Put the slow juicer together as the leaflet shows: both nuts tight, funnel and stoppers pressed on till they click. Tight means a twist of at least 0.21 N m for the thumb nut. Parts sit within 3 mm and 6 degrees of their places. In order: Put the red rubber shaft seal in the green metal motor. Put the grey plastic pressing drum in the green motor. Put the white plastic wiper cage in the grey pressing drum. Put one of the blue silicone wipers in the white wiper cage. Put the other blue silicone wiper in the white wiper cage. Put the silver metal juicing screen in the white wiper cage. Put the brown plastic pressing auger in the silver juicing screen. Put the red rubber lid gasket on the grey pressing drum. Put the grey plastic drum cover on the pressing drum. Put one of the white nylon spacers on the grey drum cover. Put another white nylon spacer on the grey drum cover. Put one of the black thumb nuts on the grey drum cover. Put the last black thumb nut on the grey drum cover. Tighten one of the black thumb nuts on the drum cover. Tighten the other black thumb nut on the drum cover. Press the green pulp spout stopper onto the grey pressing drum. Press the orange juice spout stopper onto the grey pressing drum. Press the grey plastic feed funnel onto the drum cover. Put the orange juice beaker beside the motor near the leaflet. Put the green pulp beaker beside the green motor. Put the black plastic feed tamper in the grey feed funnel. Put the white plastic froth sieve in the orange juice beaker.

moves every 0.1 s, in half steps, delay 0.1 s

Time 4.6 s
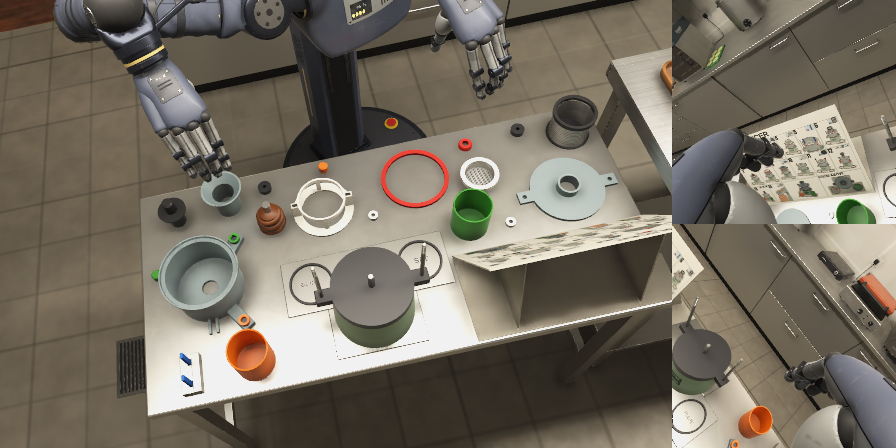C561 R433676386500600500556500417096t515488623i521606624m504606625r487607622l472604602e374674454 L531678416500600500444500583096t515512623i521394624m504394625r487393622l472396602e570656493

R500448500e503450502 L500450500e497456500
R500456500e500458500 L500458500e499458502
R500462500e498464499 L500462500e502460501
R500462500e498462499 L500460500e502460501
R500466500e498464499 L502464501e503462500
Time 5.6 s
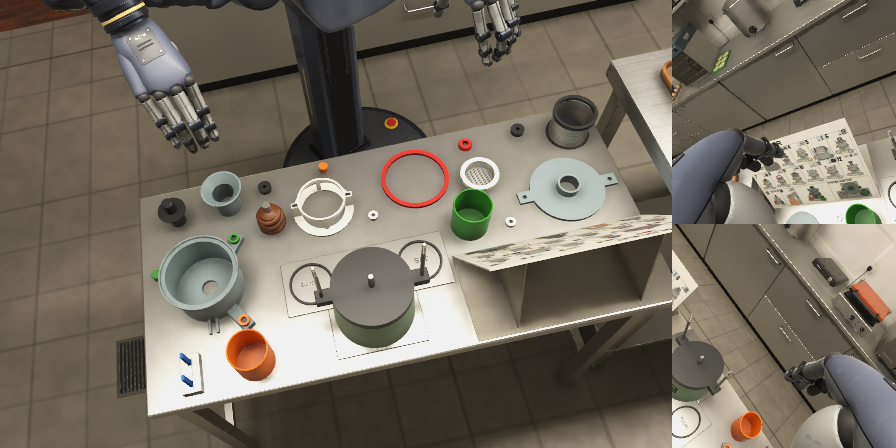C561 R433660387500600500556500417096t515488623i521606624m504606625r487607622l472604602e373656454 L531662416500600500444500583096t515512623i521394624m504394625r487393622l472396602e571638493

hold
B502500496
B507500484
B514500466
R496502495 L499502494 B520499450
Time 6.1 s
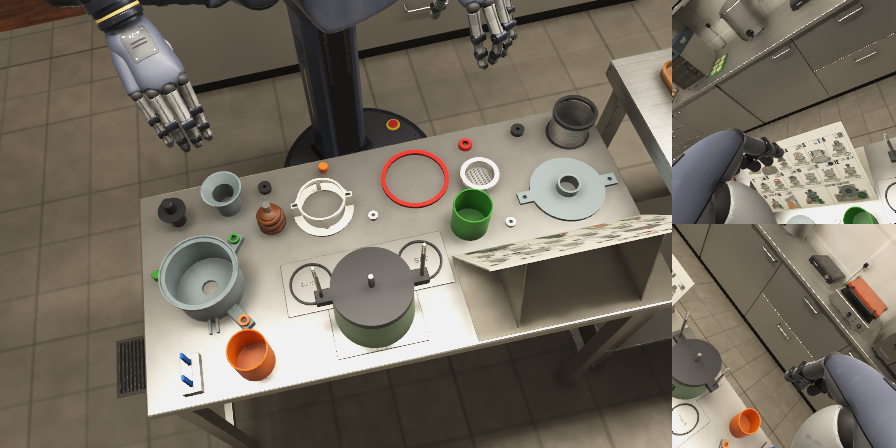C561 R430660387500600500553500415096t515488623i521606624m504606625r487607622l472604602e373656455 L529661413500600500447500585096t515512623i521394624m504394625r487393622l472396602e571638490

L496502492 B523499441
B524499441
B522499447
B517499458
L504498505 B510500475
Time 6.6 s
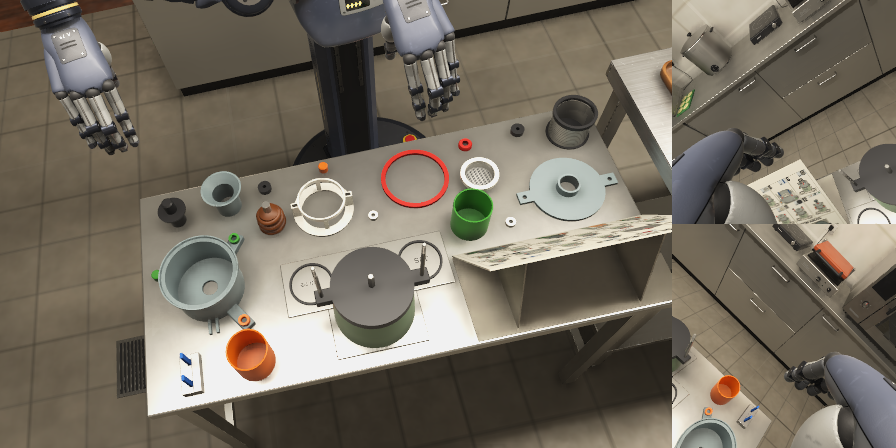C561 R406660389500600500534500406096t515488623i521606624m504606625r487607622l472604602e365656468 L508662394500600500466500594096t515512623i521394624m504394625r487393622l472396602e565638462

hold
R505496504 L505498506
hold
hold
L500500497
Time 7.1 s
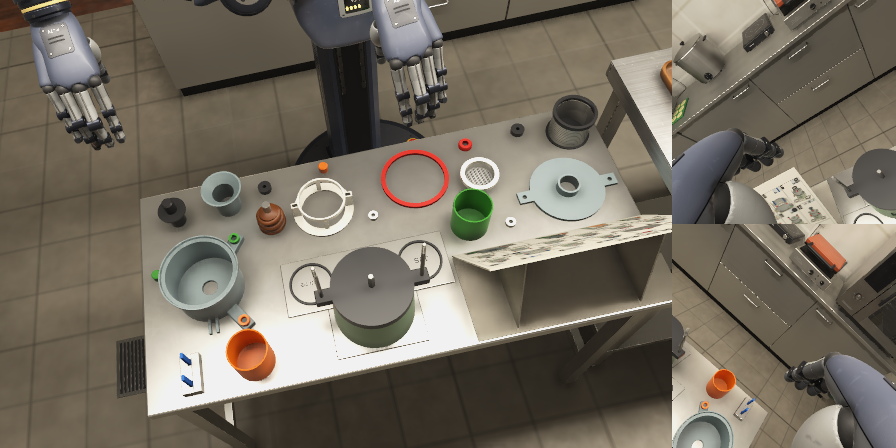C561 R403660390500600500532500405096t515488623i521606624m504606625r487607622l472604602e363656471 L506662393500600500468500595096t515512623i521394624m504394625r487393622l472396602e564638456

hold
hold
hold
hold
hold
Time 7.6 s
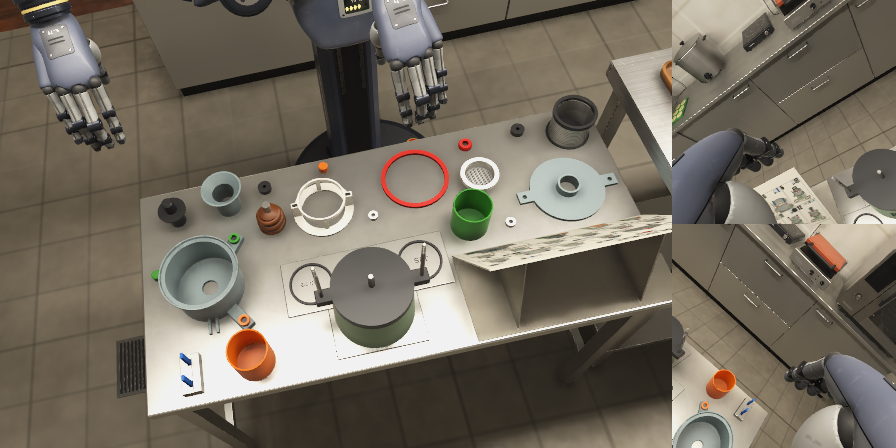C561 R403660390500600500532500405096t515488623i521606624m504606625r487607622l472604602e364656471 L506662392500600500468500595096t515512623i521394624m504394625r487393622l472396602e564638456

hold
Li501500500r500507501l500501501
Li502500500m501500500r500533498l502518507
Lm502500500r502562474l505549500
Li502500500r502555453l507563474
Lr503532452l505544454
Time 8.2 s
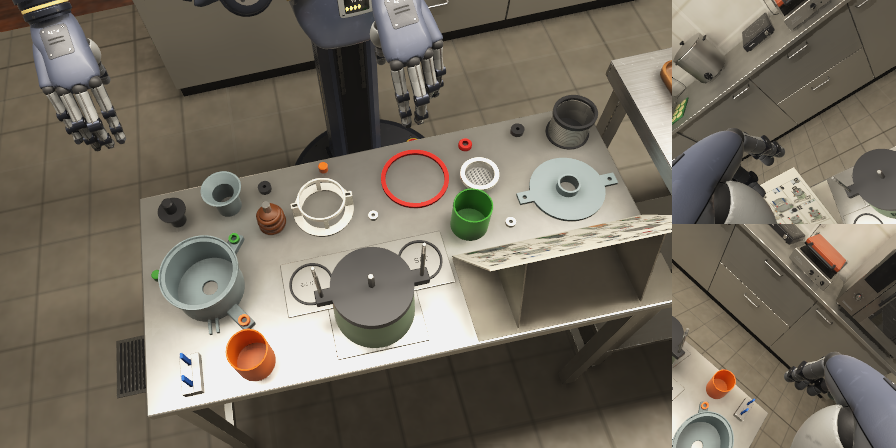C561 R403660390500600500532500405096t515488623i521606624m504606625r487607622l472604602e364656471 L506662392500600500468500595096t515512623i523394624m505394625r487444609l474431608e564638456

Ll503517458
Lr500501491
Lr500500497l501500496
R500508497500502500500t500507501i500493501m500492500r500493500l500495503 L504508505500502500500t500493501i500510501m500508500r500499495l500499498
R497526488497506500500t500512501i500488501m500488500r500488500l500491505 L511526516500504500500t500488501i500515501m500512500
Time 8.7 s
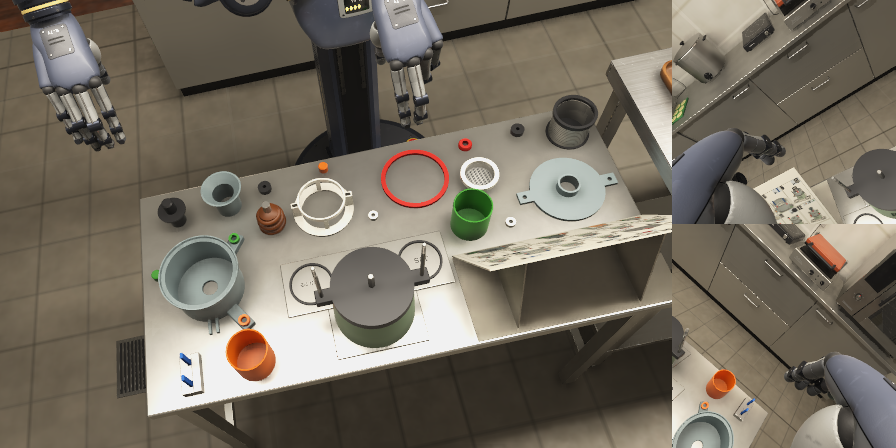C561 R403660390500600500531500405096t515489623i521604625m504605625r487605622l472604603e363656470 L506662393500600500469500595096t515511623i524397625m506395625r490460569l479461561e565638456

R494548478494510498500t500512501i500487501m500488500r500488500 L519546528500508500500t500488501i500514500m500512500
R495572471492516497500t500512500i500489500m500488500r500488500l501490504 L528566539500512500500t500487500i500511500m500512500
R496588466491522498500t500512500i500489500m500488500r500488500l501490503e482562496 L532580547500516500500t500487500i500512500m500512500
R501594470490522500500t500513500i500489500m500488500r500488500l501491502e488534519 L534586551502518501500t500487500i500511500m500512500
R506598476490522500500t500513500i500489500m500488500r500488500l500487501e492506537 L535588553502522501500t500489500i500505500m500511500
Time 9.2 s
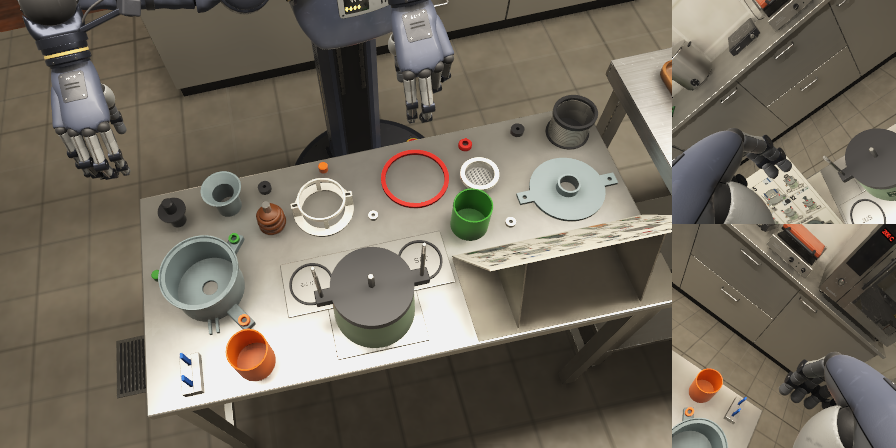C561 R402678382501600494518493402064t515507624i521586626m504586625r488587622l473589609e360668469 L512678402500600499479501598062t515492624i524417625m506414625r490460566l478461560e578644457

R506600482488524499500t500504500i500499500m500499500r500495500l500494500e496492538 L535586555500526500500t500496500i500503500m500505500
R505600486490522500500t501517498i500492499m500496499r500495500l500494500 L537586554500528500500t500497500i500502500m500504500
R509602489490520500500t500502500i500496500m500496500r500497500 L534588551503532500500t500495499i500505499m500503499l501500499e571554532
R513604493490520500500t500504500m500497500l500498500 L532586550503534500500t500499500i500501500m500501500l501500500
R514604498492522501500t501517496i500488498m500492499 L532582547500536500500t500494500i500503500m500504500l501500499
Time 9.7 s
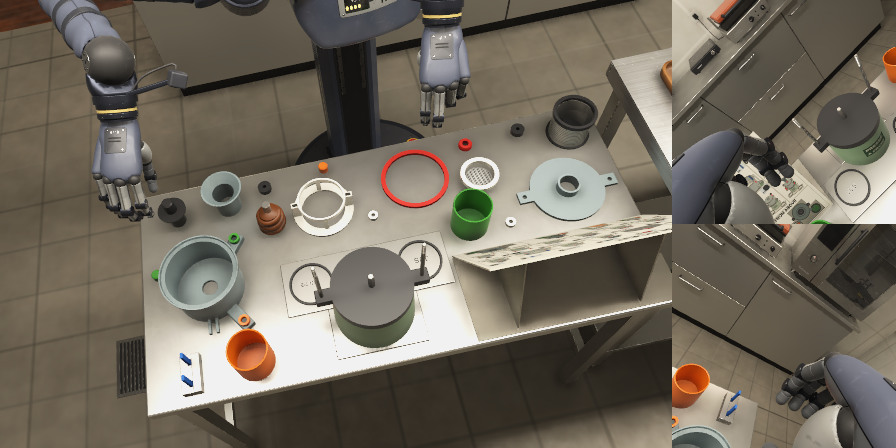C561 R404706377500599484497484401039t515522624i521575625m504577625r488577622l473578609e359668476 L521703416500600500506500600044t515483624i524424625m506423625r490460566l479461559e599659464

R518602504489524501500t500497500i500501500m500499500 L530578546500536500500t500501500i500498500m501499500l500501500
R521600509488526503500i500502500 L528576545502536501500i500499500
R523598513488530503500 L528574545502536501500t500503500m500498500
R523596513485532503500i500502500 L530574543500536500500e545552563
R526592515484532505500 L528574542500536500500e537544564
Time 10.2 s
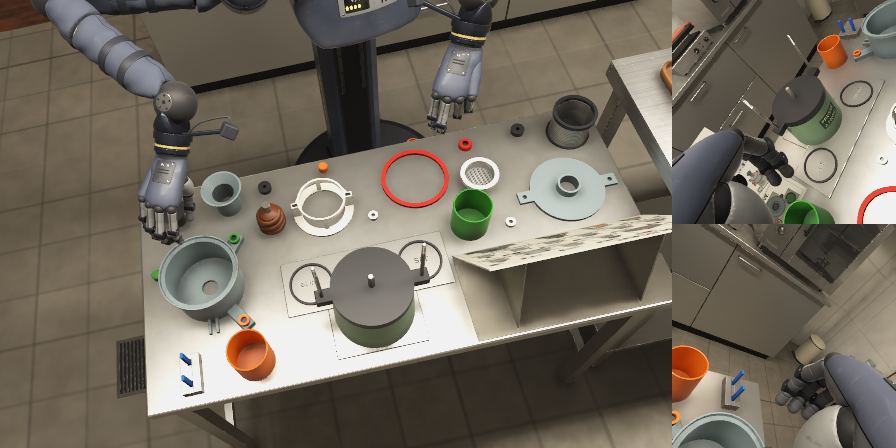C561 R409734379493596475474473407041t515519624i521575625m504575625r488576622l473578609e359673468 L530724429500600500539500592046t515483624i524423625m506423625r490460566l478461559e615676477

R530592521485532506500 L528578545500536500500
R529592525488530506500 L532580547500534500500
R531588529488526506500 L533584549500534500500
R528578526491520505500 L532588550500534500500
R521560519495514504500 L532588553500530500500
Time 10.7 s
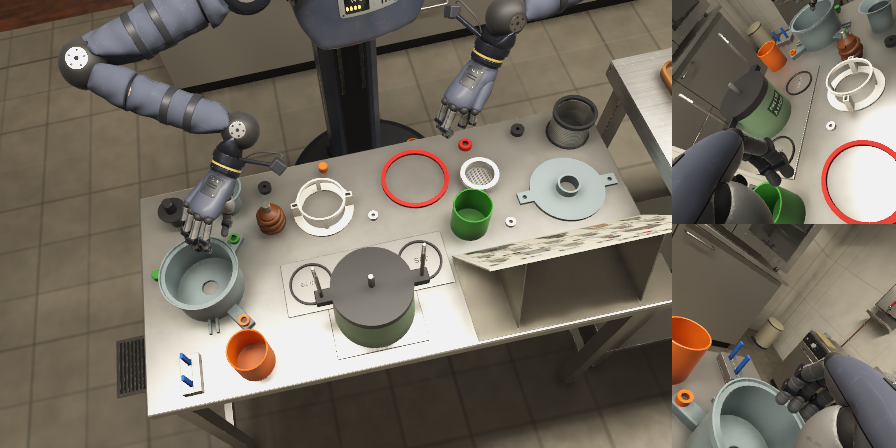C561 R417758385480592466452461421042t515518624i521575625m504575625r488576622l473578609e364697449 L538746442500600500567500574046t515483624i524423625m506423625r490460566l478461559e625689496

R511538511498508503500 L534588551500526500500
R505518506 L532588550500524500500
L530588549500520500500e502510542
L530588546501518498500e503508532
L526578538501514498500e502514527
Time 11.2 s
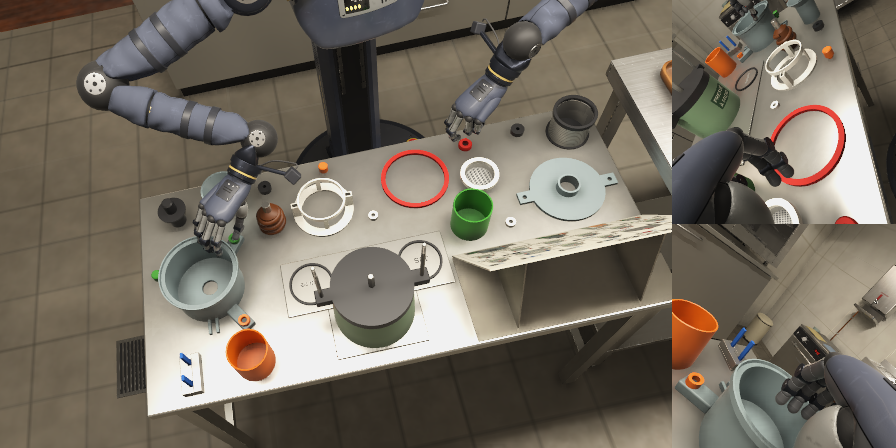C561 R419765387477591465449458425042t515518624i521575625m504575625r488576622l473578609e369708445 L547771455500600500582500557046t515483624i524423625m506423625r490460566l478461559e627696512

L519560528500510500500
L512538517500506500500
L505516506
hold
hold
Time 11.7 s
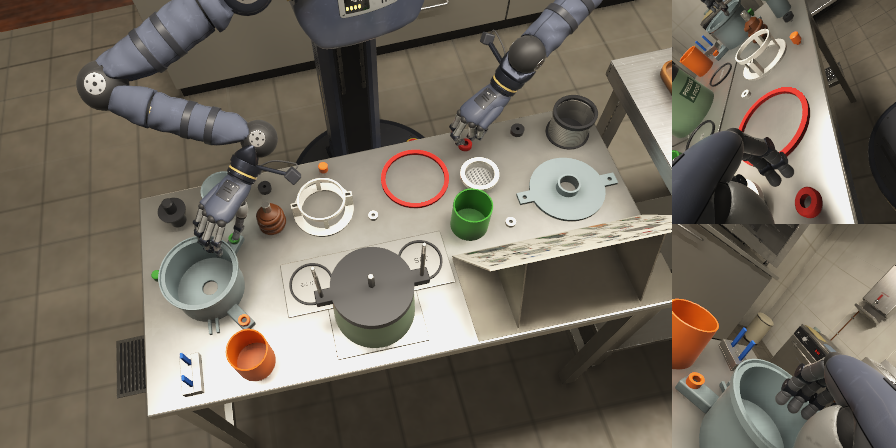C561 R419765387477591465449458424042t515518624i521575625m504575625r488576622l473578609e369708445 L551782461500600500586500551046t515483624i524423625m506423625r490460566l478461559e627699516

hold
L494514498
L489528494
L491536495
L496536499
L499522502
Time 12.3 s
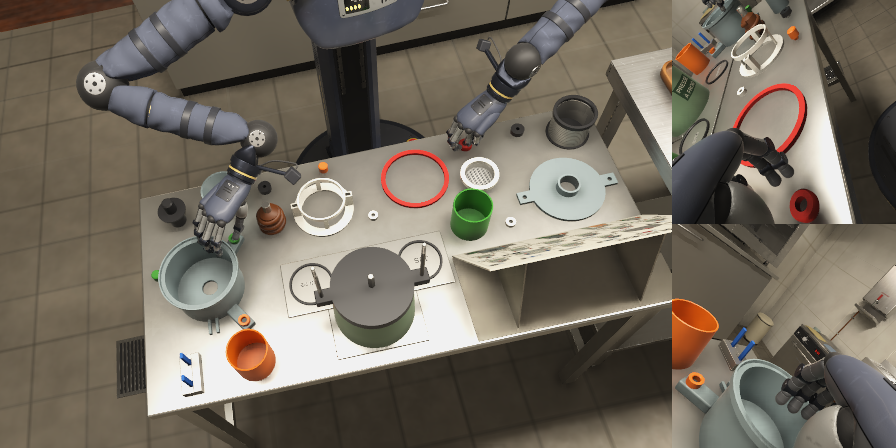C561 R419765387477591465449458424042t515518624i521575625m504575625r488576622l473578609e369708445 L549788460500600500586500551046t515483624i524423625m506423625r490460566l478461559e626702513

hold
L500500500500502500500
hold
hold
L500500500
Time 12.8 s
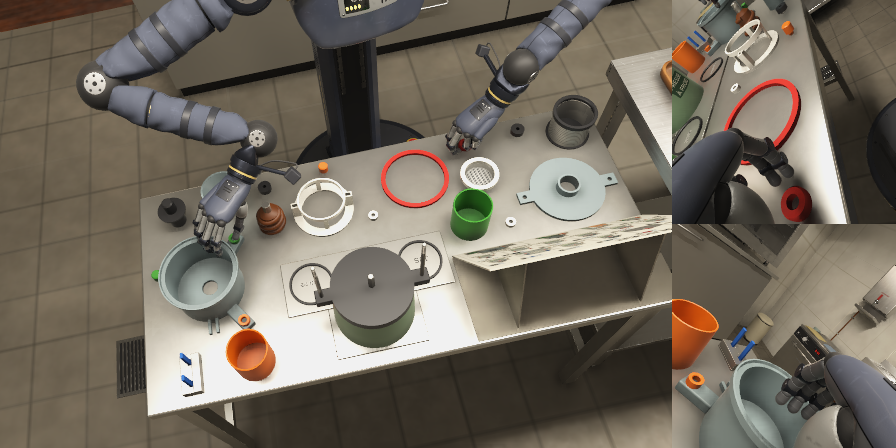C561 R419765387477591465449458425042t515518624i521575625m504575625r488576622l473578609e369708445 L549790460500600500586500550046t515483624i524423625m506423625r490460566l478461559e626703512

L500502500
L500506500
L500508500
L500508500
L500508500
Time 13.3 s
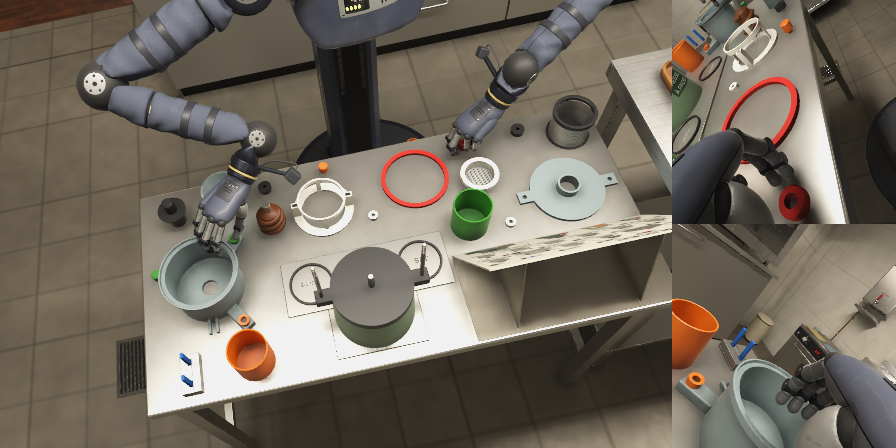C561 R419765387477591465449458424042t515518624i521575625m504575625r488576622l473578609e369708445 L549792460500600500586500550046t515483624i524423625m506423625r490460566l478461559e626704511

L500508500
L502512501500498500500
L502500501500500500500
Li500498501
hold
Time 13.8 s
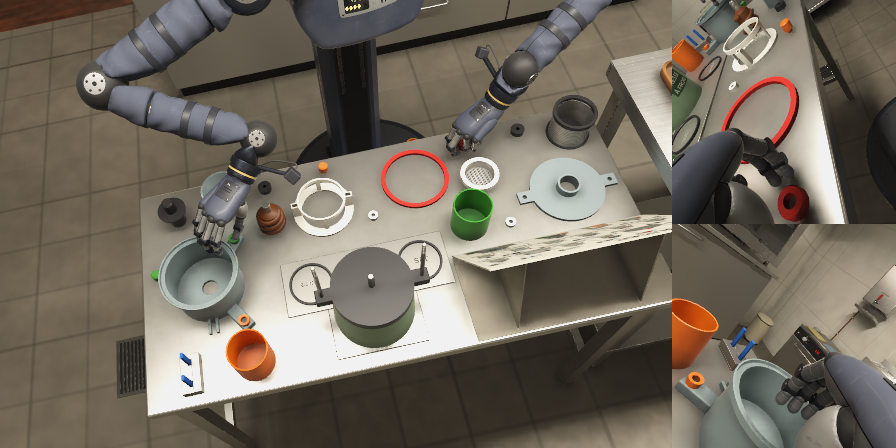C561 R419765387477591465449458425042t515518624i521575625m504575625r488576622l473578609e369708445 L549792460500600500586500550046t515484624i524423625m506423625r490460566l478461559e626704511

hold
Li500499500
hold
Lt500495500i500506499m500505500
L500500500500498500500i500505500
Lt500495500i500505500
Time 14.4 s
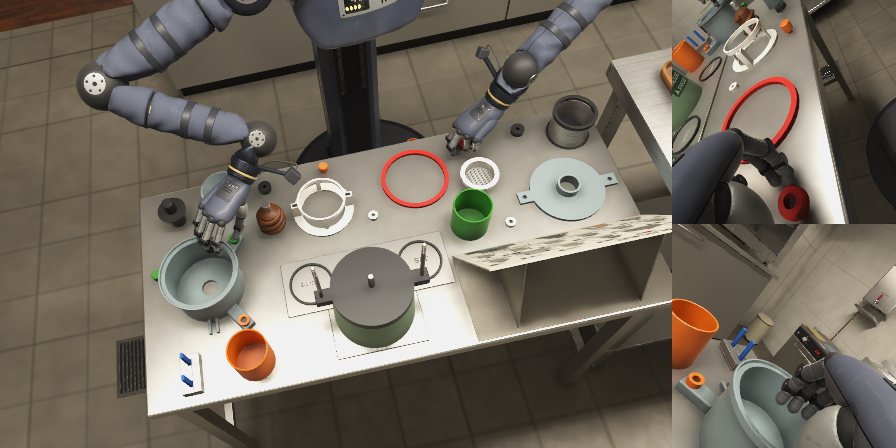C561 R419765387477591465449458424042t515518624i521575625m504575625r488576622l473578609e369708445 L549792460500600500586500550045t515483624i524423625m506424625r490460566l478461559e626704511

Lt500496500i500504500m500505500
Lt500496500i500505500m500505500
Lt500496500i500505500
Lt500496500i500505500m500505500
Lt500496500i500505500m500505500
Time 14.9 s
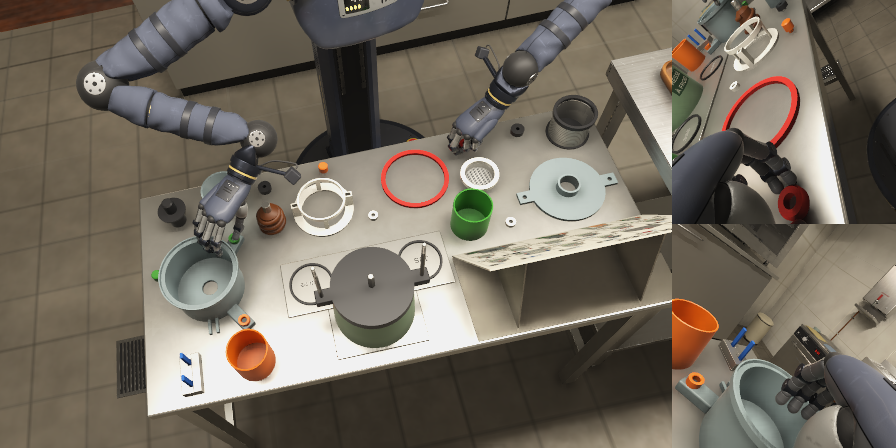C561 R419765387477591465449458425042t515518624i521575625m504575625r488576622l473578609e369708445 L549792460500600500586500551030t515477624i524432625m506432625r490460566l478461559e626704512

Lt500499500i500503500
Li500501500m501500500
Lt500493499i499503499m500502499
Lt501487497i499505498m500504498r500500497l501499498
Lt501484496i499507498m500506498
Lm500506498r500500497l501499497
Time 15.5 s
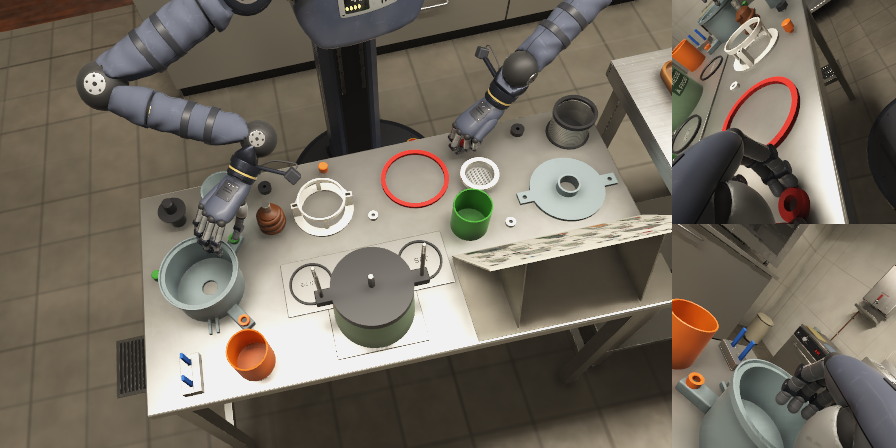C561 R419765387477591465449458425042t515518624i521575625m504575625r488576622l473578609e369708445 L549792460500600500586500551025t515475624i524435625m506435625r490460565l479461559e626704512

L500492500i499508498m500507498r500500497
L498476496l501500498
L491456483r500500497l500500498
L478444460500498500500l500500498
L467440439500496500500r500499497l500500498
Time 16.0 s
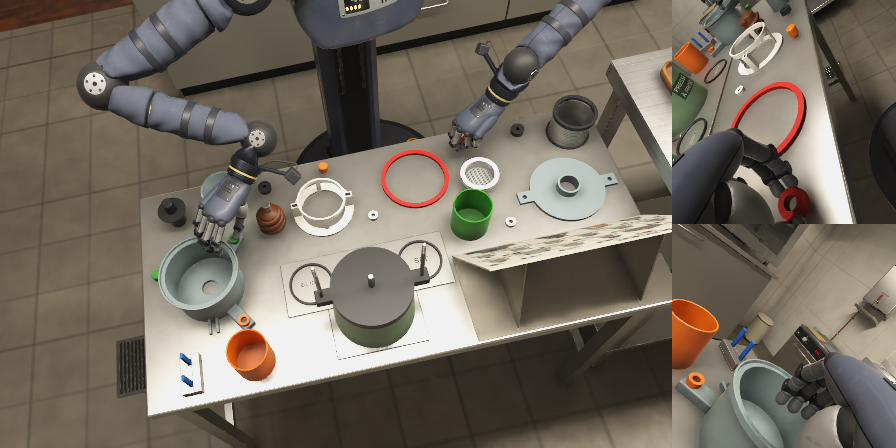C561 R419765387477591465449458425042t515518624i521575625m504575625r488576622l473578609e369708445 L548787458500600500586500551023t515474624i524436625m506436625r490460561l479460555e626702511

L458442424500494500500
L455444417500494500500r500499497l500499498
L454446416500492500500
L452450415500490500500e472488412
L452454415500490500500r500499499l500499499e463486411
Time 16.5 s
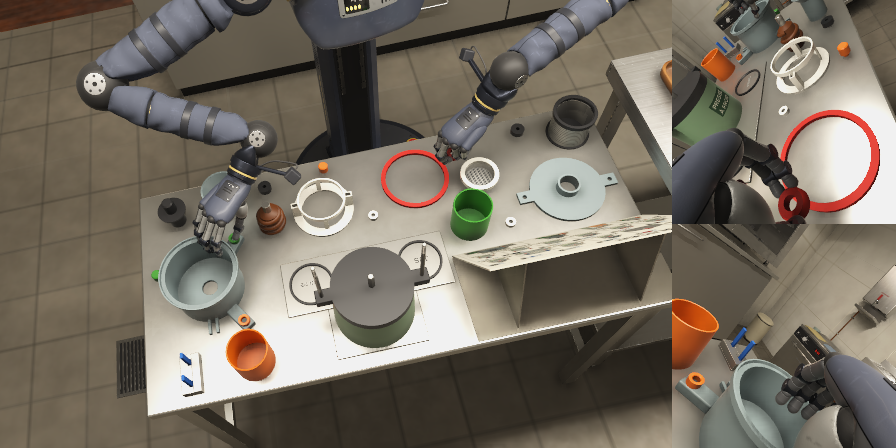C561 R419765387477591465449458425042t515518624i521575625m504575625r488576622l473578609e369708445 L537771438500600500583500556023t515474624i524436625m506436625r490459557l478459552e622701492

L451454414500490500500e459486415
L451456414500488500500e456486420
L452456412497488500500e452482425
L452458412497488500500e448484429
L452458412497488500500
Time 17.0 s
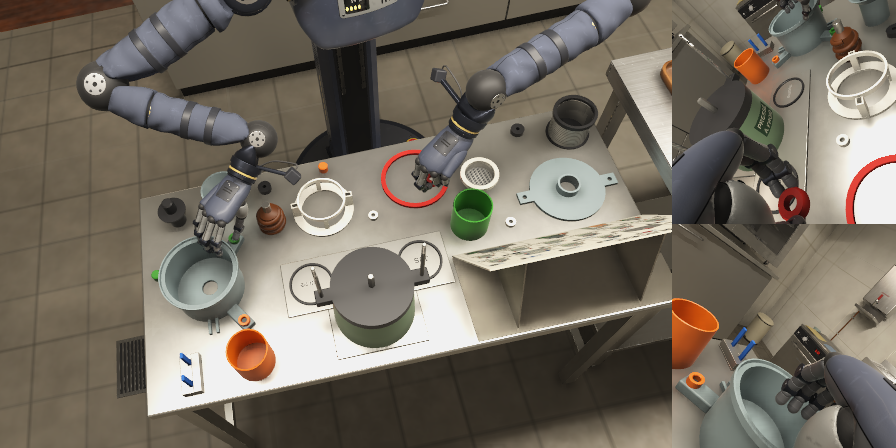C561 R419765387477591465449458424042t515518624i521575625m504575625r488576622l473578609e369708445 L523759414500600500577500564023t515474624i524436625m506436625r490458556l478458551e610697469

L450460411498488499500
L450462411500488500500
L450464411499490502500
L450464411497490500500
L450466411498492499500
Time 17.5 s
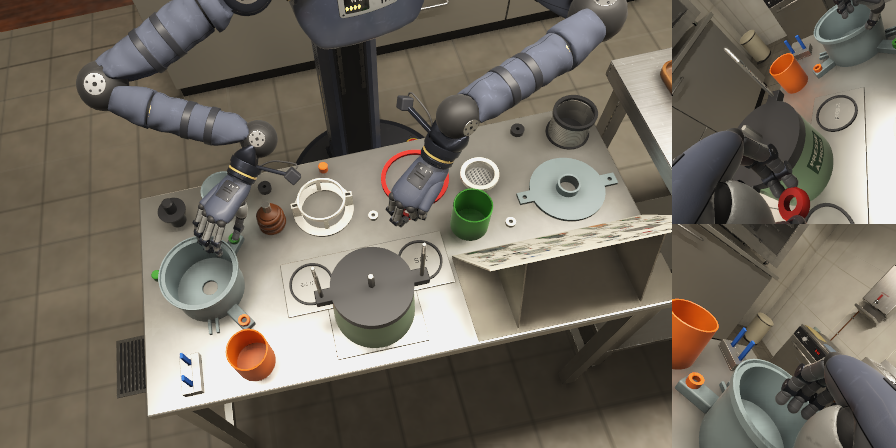C561 R419765387477591465449458425042t515518624i521575625m504575625r488576622l473578609e369708445 L509748390500600500569500572023t515474624i524436625m506436625r490458556l478458551e593693452

L449470410498494499500e413486455
Re500500500 L450476408497494500500t502486496r500499499e406488458
L454486416497494500500
L465502435
L477512454497498500500
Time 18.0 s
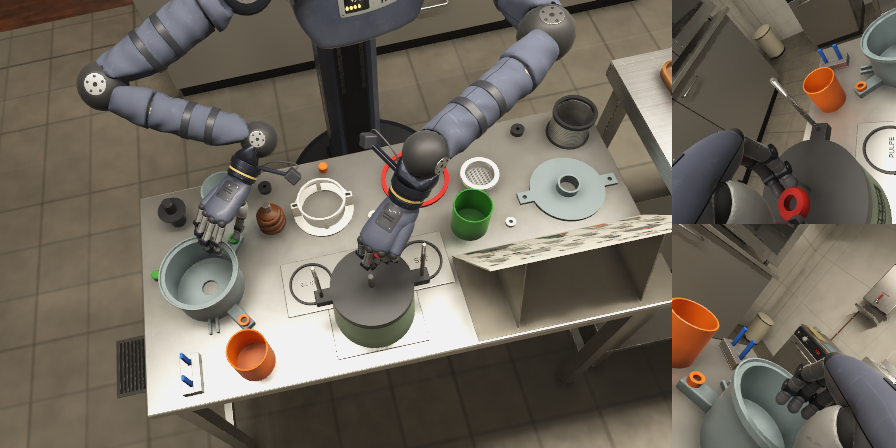C561 R419766387477591466449458424042t515518624i521575625m504575625r488576622l473578609e369708445 L495741366500600501565500576023t515473624i524436625m506436625r490457556l478458551e568691440

L492528478
L499528494
L503516500
hold
hold
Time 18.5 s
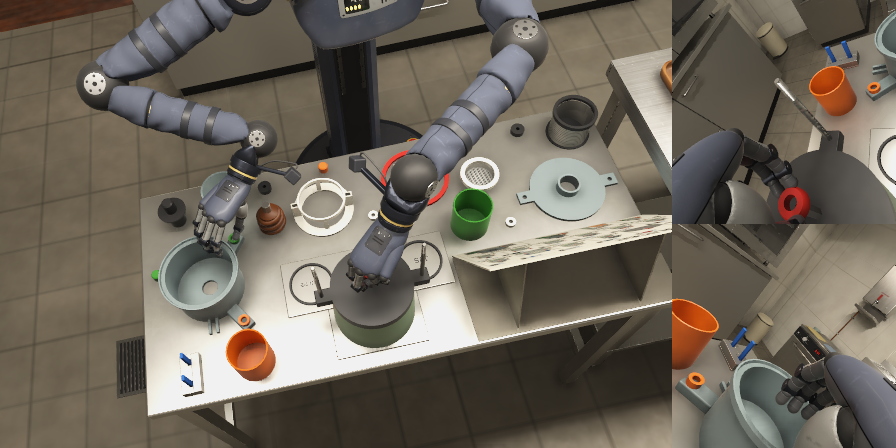C561 R419765387477591465449458424042t515518624i521575625m504575625r488576622l473578609e369708445 L492746359500600500564500577023t515473624i524436625m506436625r490457556l478458551e560694438

hold
L500502500
L500504500501498498500
L500508500
L500510500502500501500
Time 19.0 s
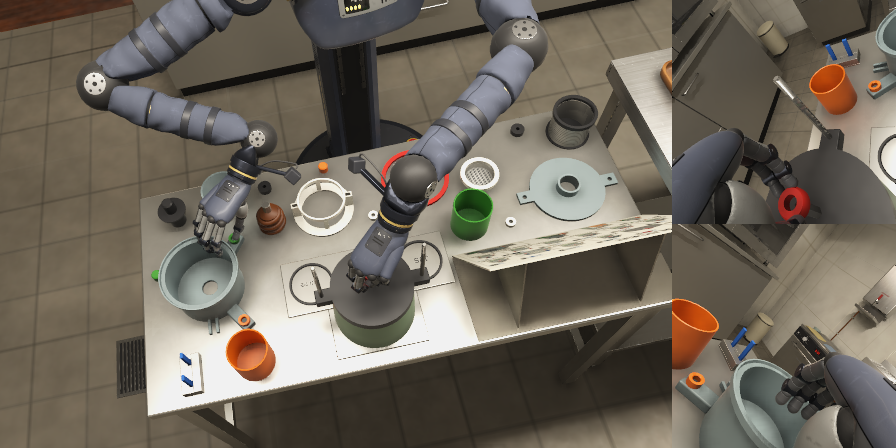C561 R419765387477591465449458424042t515518624i521575625m504575625r488576622l473578609e369708445 L492747359500600500563500577023t515473624i524436625m506436625r490457556l478458551e559694438

L500510500
L500510500
L499510502
L499510502
L500510500
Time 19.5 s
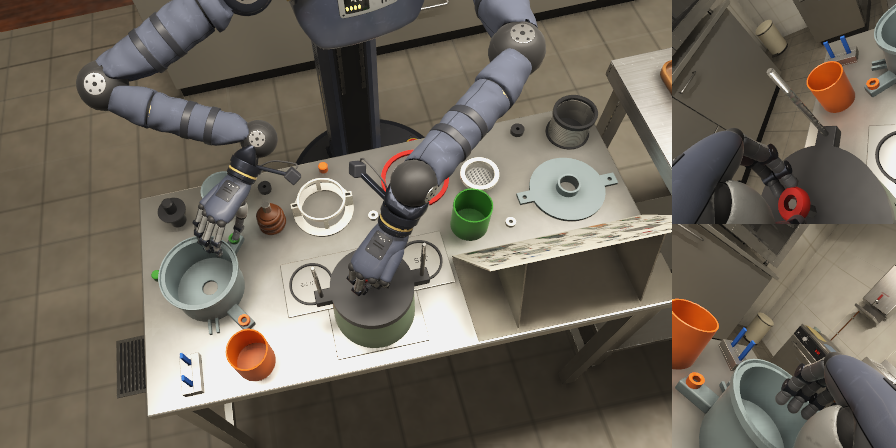C561 R419765387477591465449458424042t515518624i521575625m504575625r488576622l473578609e369708445 L492750359500600501563500577023t515474624i524436625m506436625r490457556l478458551e559696438

L500510500
L500512500
L502512501
L502510501
L500510500
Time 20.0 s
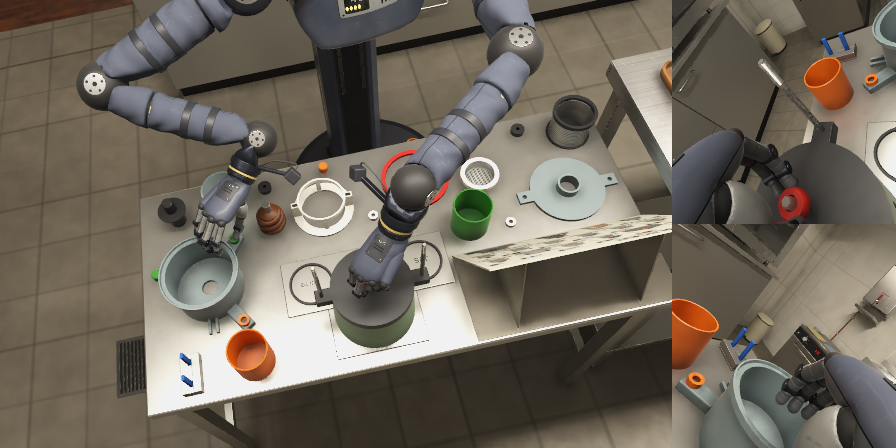C561 R419765387477591465449458424042t515518624i521575625m504575625r488576622l473578609e369708445 L492753359500600501564500577023t515474624i524436625m506436625r490457556l478458551e559698438

L500510500
L500510500
L500510500
L500510500
L500510500
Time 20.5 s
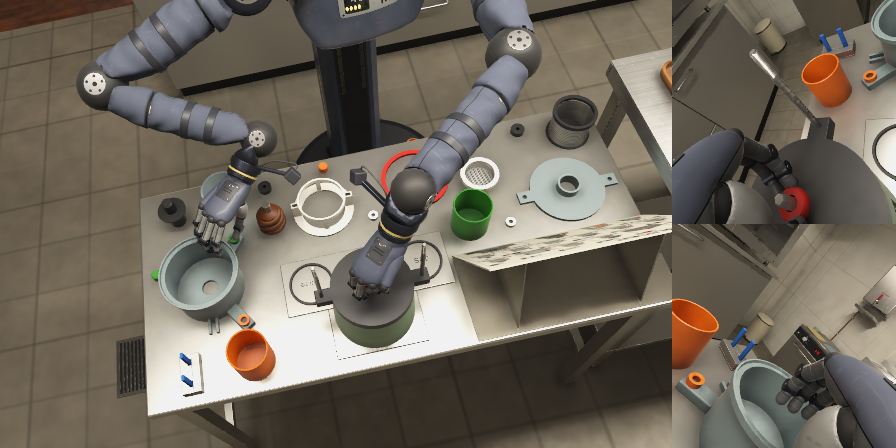C561 R419765387477591465449458424042t515518624i521575625m504575625r488576622l473578609e369708445 L492755359500600501564500577024t515474624i524436625m506436625r490457556l478458551e558700439

L500512500
L502512501
L502510501
L500508500
Le498494499
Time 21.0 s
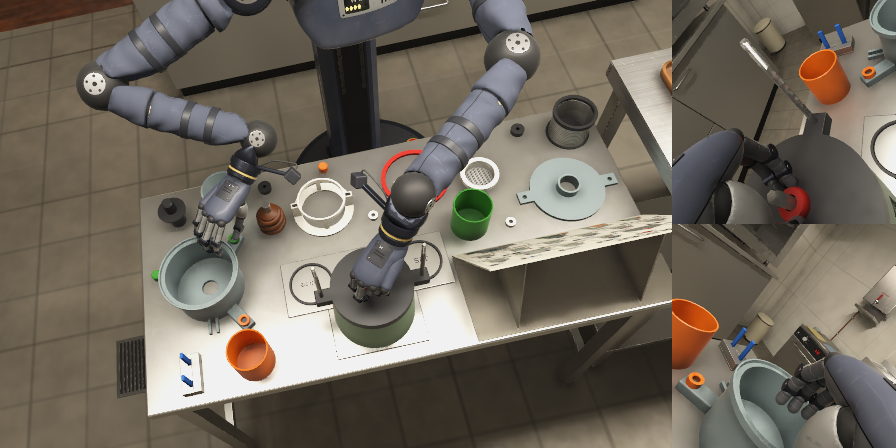C561 R419765387477591465449458425042t515518624i521575625m504575625r488576622l473578609e369708445 L492758359500600500564500577024t516474624i524435625m506436625r490457556l478458551e558701439

hold
L500500500e498504499
Le500512503
hold
hold
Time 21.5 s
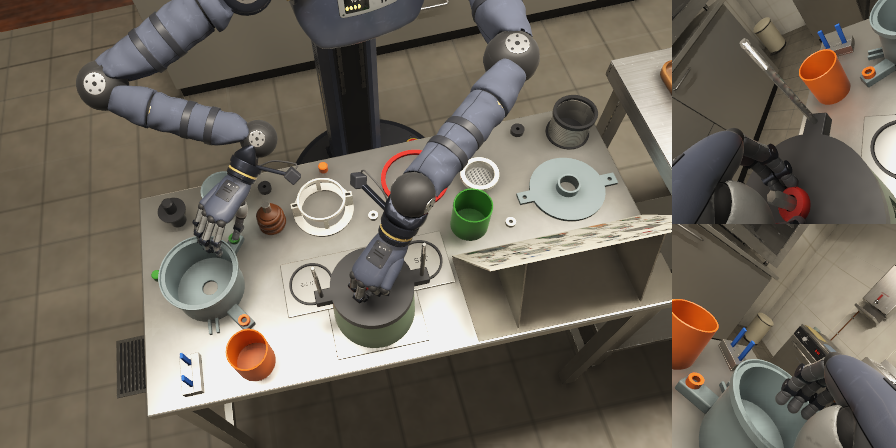C561 R419765387477591465449458425042t515518624i521575625m504575625r488576622l473578609e369708445 L492758359500600501564500577024t515474624i524436625m506436625r490457556l478458551e558702439

hold
hold
R497516498 Lt501493499i500503499m500503499
R492532497 Lt500499500i500501500m500501500
R492542497 Lt500502500i500499500m500499500
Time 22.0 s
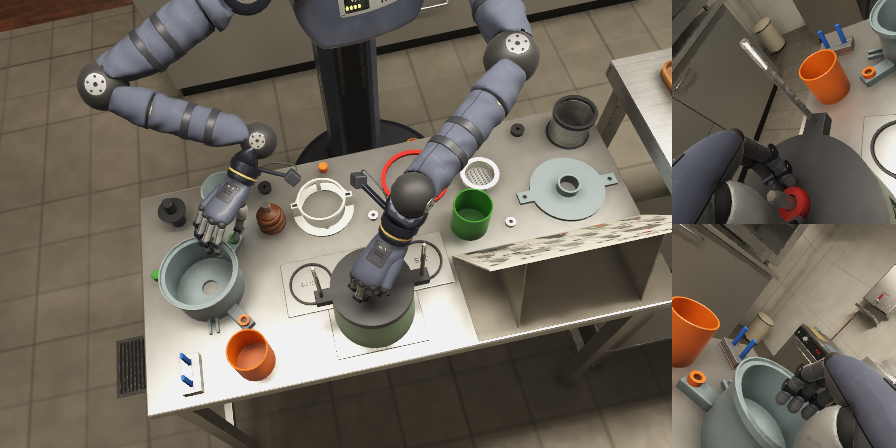C561 R418767387477591465449458424042t515518624i521575625m504575625r488576622l473578609e369708445 L492758359500600501564500577025t516475624i524435625m506436625r490457556l478458551e558702439

R497544498 Lt500503500i500497500m500497500
R498540499 Lt500503500i500496500m500496500
R500532500 Lt500505500i500492500m500492500r500501502l500501501
R500518500 Lt500503500i499492500m500491500r500502506l500500503
Lt500501500i499493500m500492500r500501504l500501503
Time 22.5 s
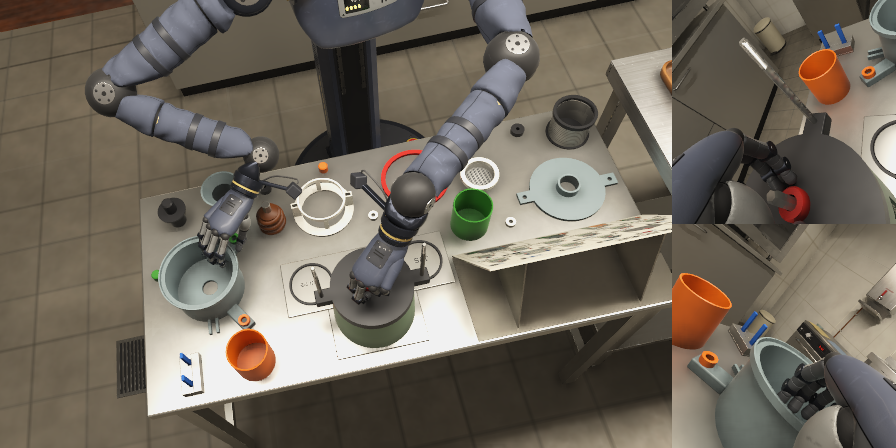C561 R417778387477591465449458425042t515518624i521575625m504575625r488576622l473578609e370713445 L492758359500600500564500577036t515480624i524429625m506430625r490458557l478459552e558702439

Lm500495500r500501503l501502506
Lr500501505
Rt500504500i500496500m500496500r500496500l500497500 Li500500499l500500503
Rt500505500m500495500r500495500l500496500 Li500502500m499500500r500500504l500500502
Ri500496500m500495500r500495500l500496500 Lm500501500
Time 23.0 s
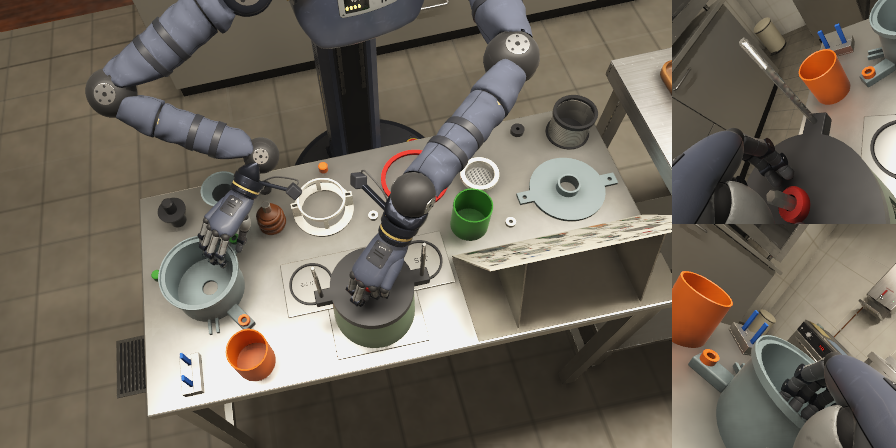C561 R417778387477591465449458424039t515520624i521573625m504574625r488574622l473576609e370713445 L492758359500600500564500577041t515480624i523425625m506424625r490460564l478460558e558702439

Rt500504500i500496500m500495500r500495500l500496500 Lr500500501
Rt500503500i500496500m500495500r500495500l500496500 Lm500502500l501500501
Rt500503500i500496500m500495500r500495500l500496500 Li500501500m500502500
Rt500503500i500496500m500495500r500495500l500495500 Lm500502500
Rt500503500i500496500m500495500r500495500l500495500 Li501501500
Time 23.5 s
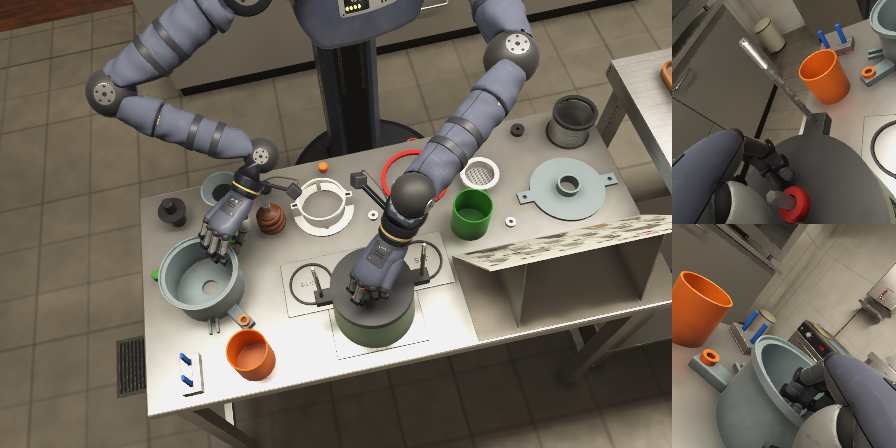C561 R417778387477591465449458424026t515525624i521567625m504566625r488566622l473570609e370713445 L492758359500600500564500577039t515480624i523426625m506426625r490460566l479461560e558702439

Rt500504500i500496500m500495500r500495500l500495500
Rt500504500i500496500m500495500r500495500l500495500
Rt499504500i500496500m500495500r500495500l500494500
Rt499504500i500495500m500495500r500494500l500494500
Rt500504500i500495500m500495500r500494500l500494500
